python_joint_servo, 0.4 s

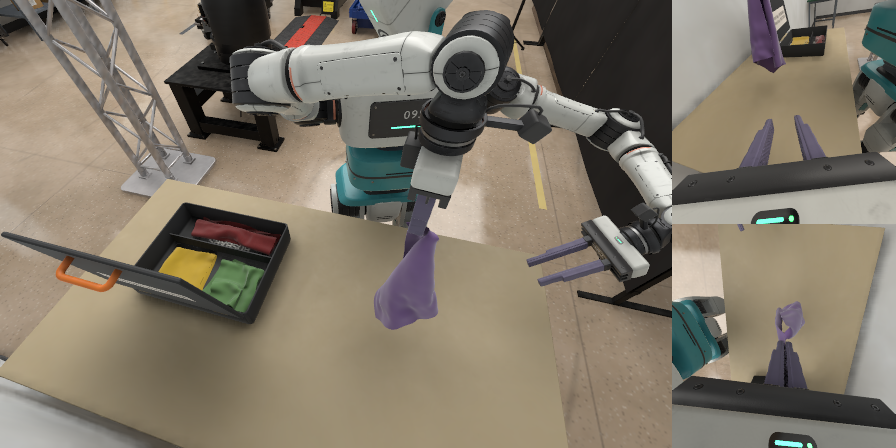R joints 127 15 -96 68 -57 107 -7, 465 -78 392, 0 0 -100, 89 -45 0, 2. L joints 57 68 -58 87 135 -77 -84, 462 247 166, 1 -85 -53, -100 1 -3, 39. Torso joints 396. Base. Camera 746 -230 780, -61 4 -79, 10 99 -2
right.servo_j([2.224, 0.267, -1.673, 1.192, -1.000, 1.867, -0.124])
right.gripper.move(0.002)
left.servo_j([0.988, 1.195, -1.008, 1.512, 2.358, -1.342, -1.464])
left.gripper.move(0.039)
torso.move(0.396)
base.move(0.000, 0.000, 0.000)

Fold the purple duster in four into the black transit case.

right.servo_j([2.299, 0.212, -1.713, 1.112, -0.927, 1.896, -0.385])
right.gripper.move(0.004)
left.servo_j([0.952, 1.206, -0.997, 1.515, 2.428, -1.332, -1.483])
left.gripper.move(0.044)
